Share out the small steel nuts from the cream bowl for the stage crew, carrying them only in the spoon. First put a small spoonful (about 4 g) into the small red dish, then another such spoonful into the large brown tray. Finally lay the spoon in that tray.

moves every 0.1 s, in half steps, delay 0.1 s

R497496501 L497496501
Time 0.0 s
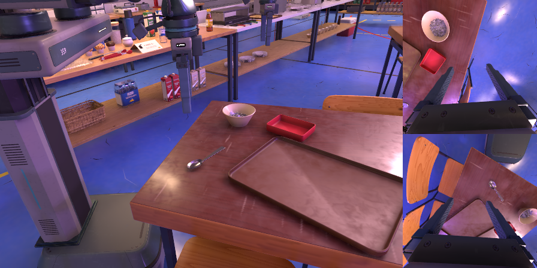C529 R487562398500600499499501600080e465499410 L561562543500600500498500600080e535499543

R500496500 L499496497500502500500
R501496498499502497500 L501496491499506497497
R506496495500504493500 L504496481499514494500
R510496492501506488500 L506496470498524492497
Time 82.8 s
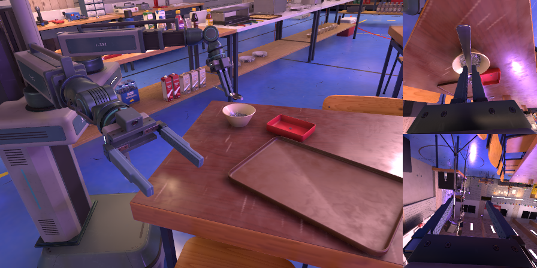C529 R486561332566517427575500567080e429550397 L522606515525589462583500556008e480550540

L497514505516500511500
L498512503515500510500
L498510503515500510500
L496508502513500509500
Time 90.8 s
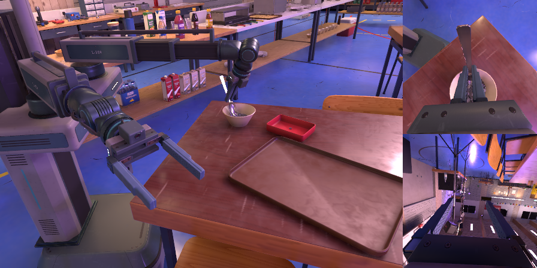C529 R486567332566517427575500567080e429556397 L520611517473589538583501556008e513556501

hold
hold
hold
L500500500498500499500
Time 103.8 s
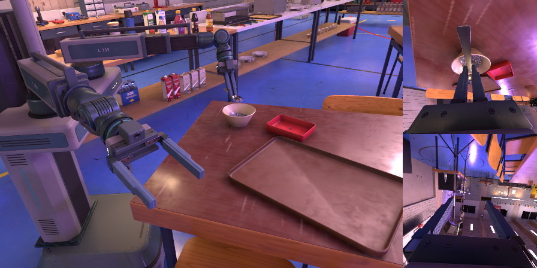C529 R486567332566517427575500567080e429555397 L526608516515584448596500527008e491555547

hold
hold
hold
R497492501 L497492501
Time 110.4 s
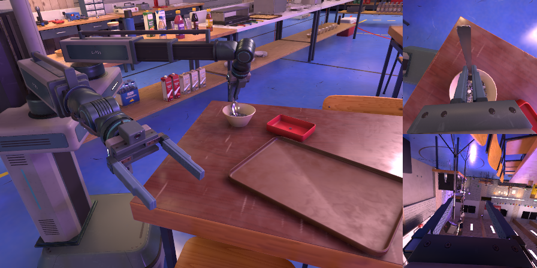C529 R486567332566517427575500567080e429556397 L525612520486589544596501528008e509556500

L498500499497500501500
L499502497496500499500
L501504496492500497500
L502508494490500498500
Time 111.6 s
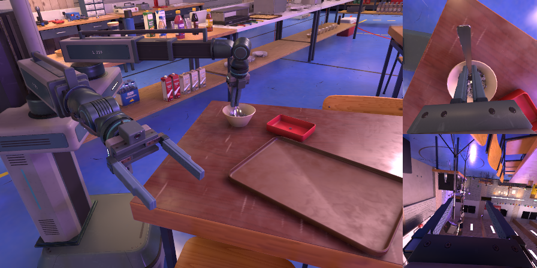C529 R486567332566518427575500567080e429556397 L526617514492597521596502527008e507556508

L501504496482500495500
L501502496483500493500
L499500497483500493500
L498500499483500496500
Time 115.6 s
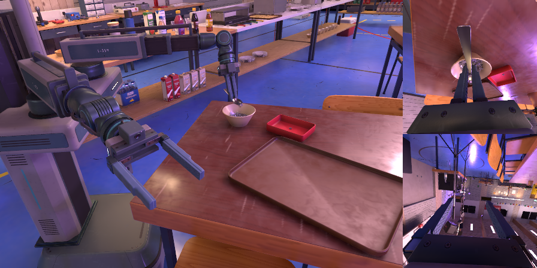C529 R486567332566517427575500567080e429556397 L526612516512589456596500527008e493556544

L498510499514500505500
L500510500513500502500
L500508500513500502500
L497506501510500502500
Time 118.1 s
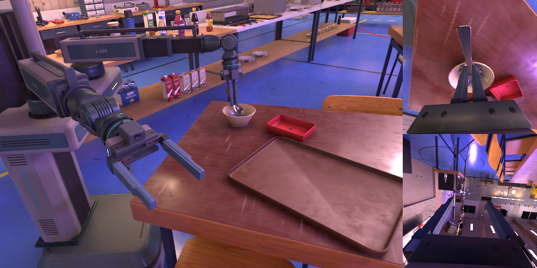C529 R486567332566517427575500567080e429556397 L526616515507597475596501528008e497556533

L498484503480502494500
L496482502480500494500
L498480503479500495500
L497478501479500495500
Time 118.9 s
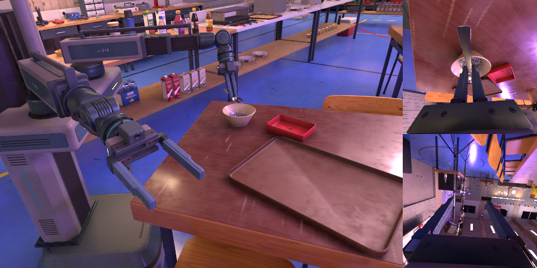C529 R486567332566517427575500567080e429556397 L526609516514585450596500527008e492556546

L499488502492500497500
hold
hold
hold
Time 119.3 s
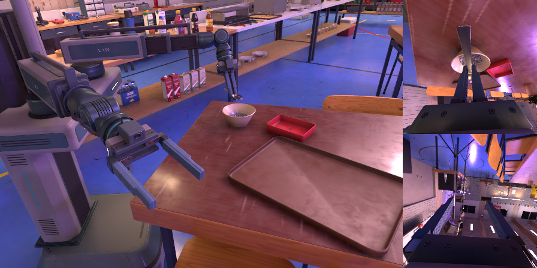C529 R486567332566517427575500567080e429556397 L526607516516582445596500527008e491556549

hold
hold
L504496498
L512496494500498500500
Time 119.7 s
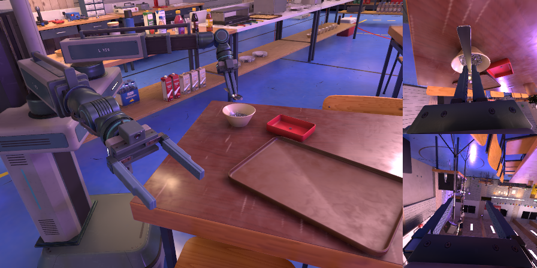C529 R486567332566517427575500567080e429556397 L526607516516582445596500527008e491556549

L525498485500494500500
L538498480500492500500
L553498473500488500500
L563498468500486500500
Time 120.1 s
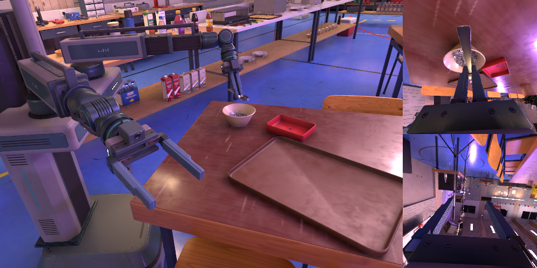C529 R486567332566517427575500567080e429556397 L532607512518582445595500531008e495556546

L568498465501484498500
L572498462501484498500
L569498463500484500500
L572500462502484501500
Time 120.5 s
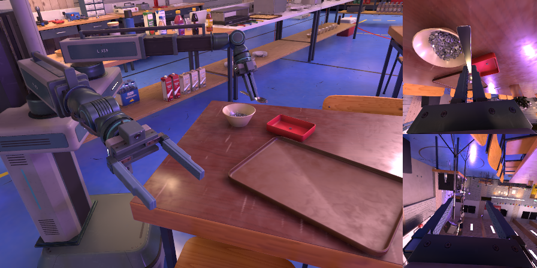C529 R486567332566518427575500567080e429556397 L548607504524582448591500542008e506556539

L571502464503484499500
L567502463504486501500
L550510474509488504500
L530516484514492507500
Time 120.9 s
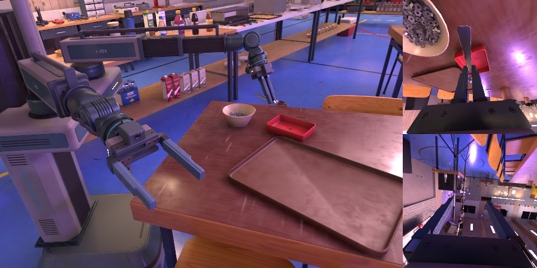C529 R486567332566518427575500567080e429556397 L563609496528584454586500551008e519556529

L513520495518496513500
L503522499521498515500
L498520503521500515500
L496516502523500513500
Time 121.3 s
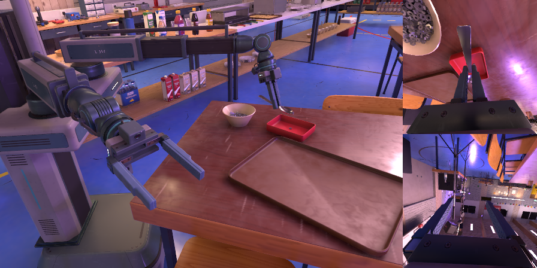C529 R486567332566518427575500567080e429556397 L566614495521592467584500554008e527556521

L497514501523500513500
L500512500521500515500
L501510498523500516500
L501508498523500516500
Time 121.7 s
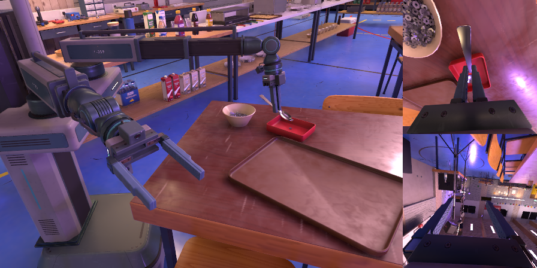C529 R486567332566518427575500567080e429556397 L566617495511598482584501554008e533556512

L501504496526500515500
L501500496526500515500
L502496494526500518500
L503492495526500518500
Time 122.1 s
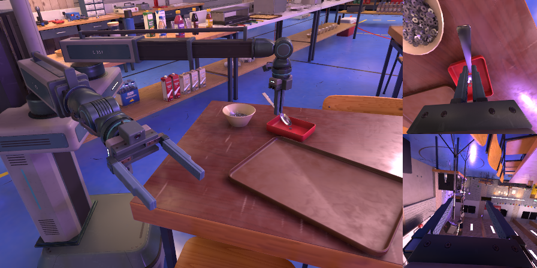C529 R486567332566518427575500567080e429556397 L566619494499600501584500554008e541556501

L505488493526500515500
L503486492523500516500
L502484494520500514500
L502486497516500511500
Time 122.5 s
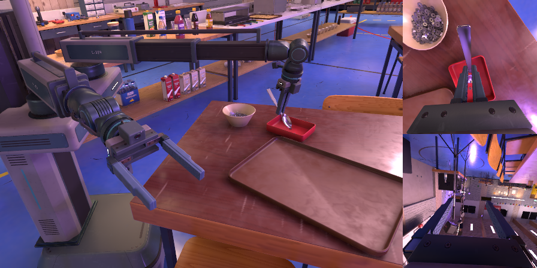C529 R486567332566518427575500567080e429556397 L567617492486597519584501554008e551556489

L501488496512500508500
L501490498507500505500
L499494502
hold
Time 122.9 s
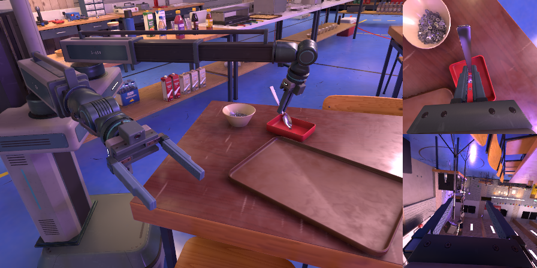C529 R486567332566518427575500567080e429556397 L568615492481595526584501554008e555556483

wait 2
R499492502 L499492502
R499478502e500482500 L499478502e501482498
R498460503e500466500 L499460502e501466498
R496446502e499456502 L499446502e502456497
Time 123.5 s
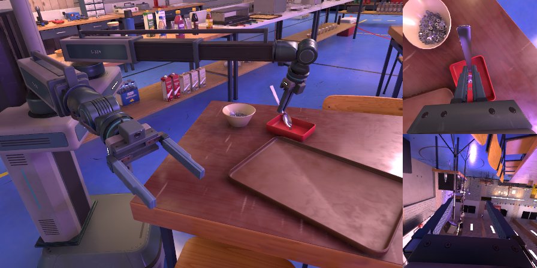C529 R486566332566518427575500567080e429554397 L568614492482595526584501554008e555554483

R496444502e500454500 L499444502e503454495
R499448502e500456500 L499448502e501456498
R499458502e501460498 L497456501e499460502
R499476502 L497474501
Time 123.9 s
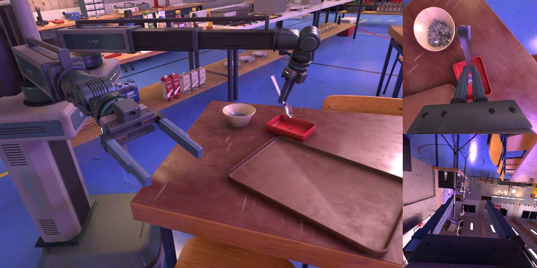C529 R486555332566517426575500567080e429544397 L568604492481595527584501554008e556544483

hold
hold
hold
hold
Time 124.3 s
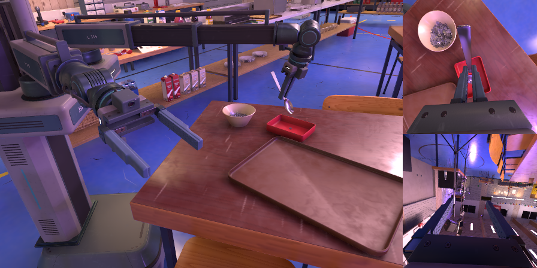C529 R486553332566518427575500567080e429541397 L568601491482595526584501554008e556541483

L487496508500498500500
L474496513502496501500
L450494524502492501500
L430494532502488501500
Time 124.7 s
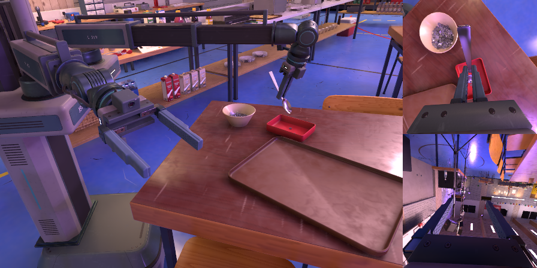C529 R486553332566518427575500567080e429541397 L565601493481595526583501555008e553541484

L415494538503484502500
L408494541503484502500
L406494542503482502500
L406494542503482502500
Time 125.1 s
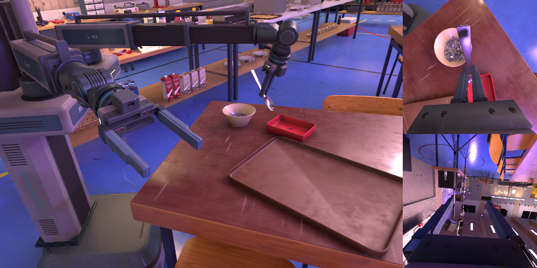C529 R486553332566518427575500567080e429541397 L549600500477594526577501564008e539541492

L404494543504482505500
L406494544502484504500
L414494540502484504500
L422494536503486502500
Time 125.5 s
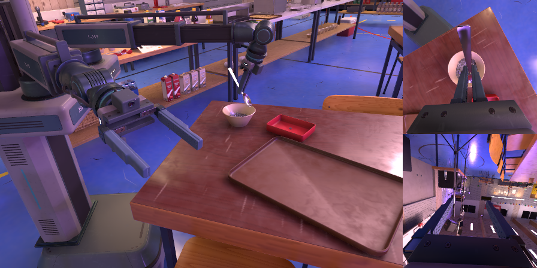C529 R486553332566518427575500567080e429541397 L529600509472593525568501573008e522541501

L441496525503490502500
L463496515502494501500
L484496509
L495498504
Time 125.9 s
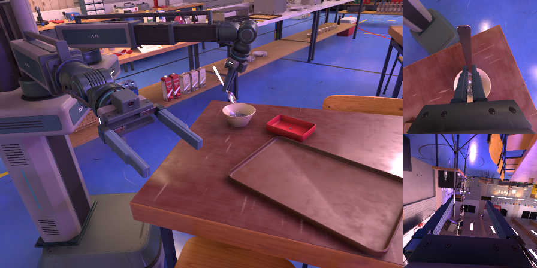C529 R486553332566518427575500567080e429541397 L516599514469592524562501578008e511541506

hold
hold
R497502501 L499502502
R497514501e500518500 L499516502e503518499
R497532501e500534500 L499532502e502534501
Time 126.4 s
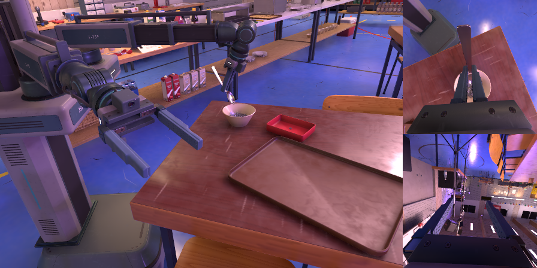C529 R486553332566518427575500567080e429542397 L516600515469592524562501578008e511542506

R499544502e500544500 L499546502500498500500e499544502
R499548502e500546500 L497550501e498546503
R498546503e500546500 L497548501e499546502
R496534502e499540502 L499536502e504540498
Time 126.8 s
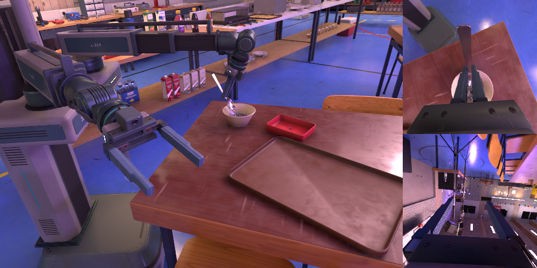C529 R486562332566518427575500567080e429550397 L516608515469592523561501579008e511550507

R497516501e500522500 L499518502e504522498
hold
hold
hold
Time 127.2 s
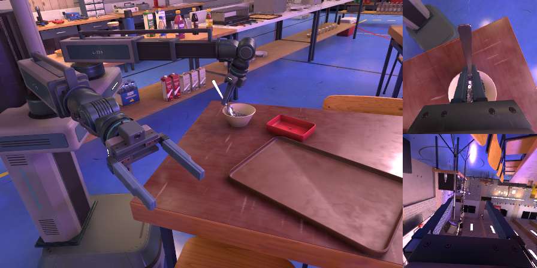C529 R486567332566517427575500567080e429556397 L516613515468592523561501579008e511556507

hold
hold
L500498500
L502498497498500499500
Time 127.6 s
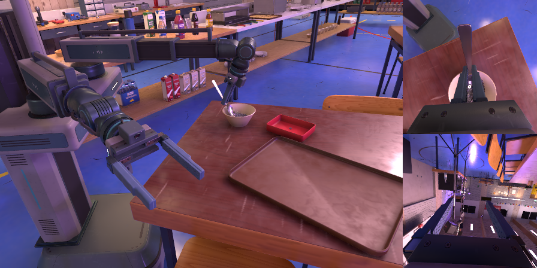C529 R486567332566518427575500567080e429556397 L516613515468592524561501579008e511556507

L505502493497502498500
L507504493496502495500
L508506491493500493500
L511508491491500492500
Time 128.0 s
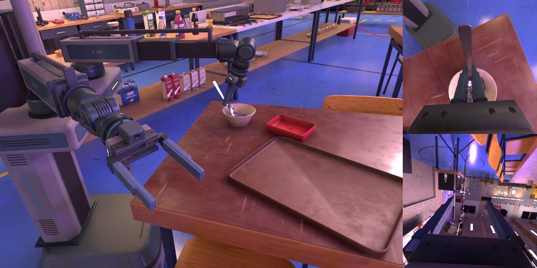C529 R486567332566518427575500567080e429556397 L517614513470593522562501578008e511556506

L510508492489500488500
L510510492489500485500
L506508495489500485500
L505506496489500485500
